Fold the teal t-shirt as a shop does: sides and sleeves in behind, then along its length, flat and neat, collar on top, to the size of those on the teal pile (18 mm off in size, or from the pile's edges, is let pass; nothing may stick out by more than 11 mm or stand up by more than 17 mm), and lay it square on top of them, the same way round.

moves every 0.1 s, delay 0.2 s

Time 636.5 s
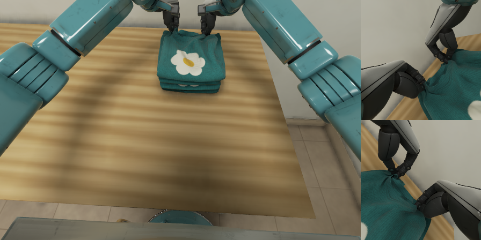C559 R521586385493599509482490598000t513551620i521550624m504553624e568559299 L492582386510599514467516407000t513451620i523445625m505447624e431557306

R500495501
R500494501
R500494500
R500494500
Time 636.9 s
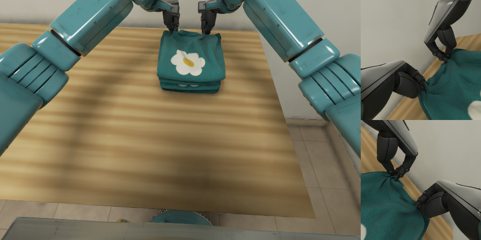C559 R521584386493599509482490598000t513551620i521550624m504553624e568558300 L492582386510599514467516407000t513451620i523445625m505447624e431557306

hold
hold
hold
R500499500
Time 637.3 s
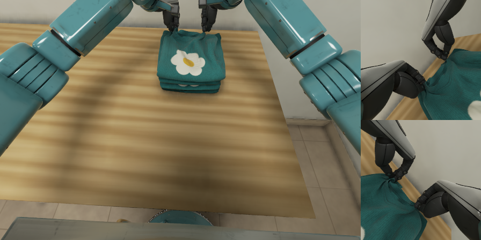C559 R521582386493599509482490598000t513551620i521550624m504553624e568556300 L492582386510599514467516407000t513451620i523445625m505447624e431557306

R500498500t506520489i498482491m500491496
R500497500t504504498i499495497m500499499
R500497500t503490504i500505501m500503501
R500497500t502481504i500512501m501510501
R500497500t502487504i500505501m500504501
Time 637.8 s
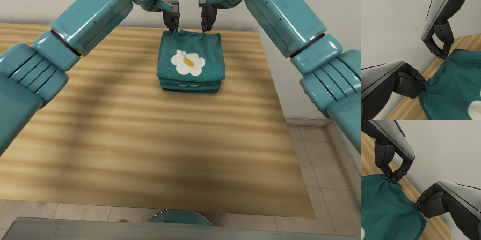C559 R521581386493599509482490598000t513550620i521550624m503553624e568556300 L492582386510599514467516407000t513451620i523445625m505447624e431557306

R500497500501500500500t501486502i500508500m500507500
R500497499t501495501i500503501m500502501
R500498498502500500500t500491500i500508500m500507500
R500498498502500500500t500498500i500502500m500502500
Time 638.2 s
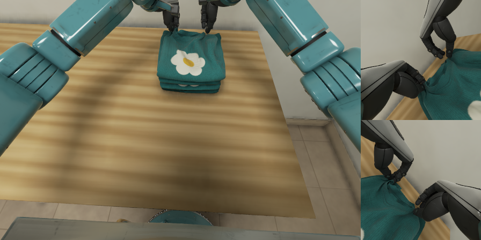C559 R521580386493599509481490598010t515535624i521559625m504560625e568556300 L492582386510599514467516407000t513451620i523445625m505447624e431557306

R500498497502500500500t500493500i500506500m500507500
R500498497502500500500
R500499497502500500500i500504500
R500499497
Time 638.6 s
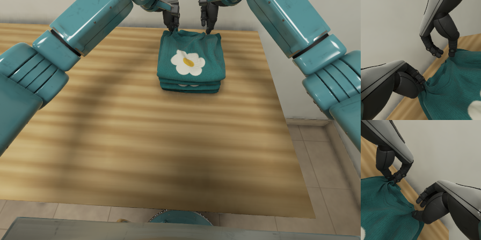C559 R521578385493599512482487597021t515529624i521565625m504565625e570557300 L492582386510599514467516407000t513451620i523445625m505447624e431557306

R499499498501500501500
R499499498
R500500499501500500500
hold
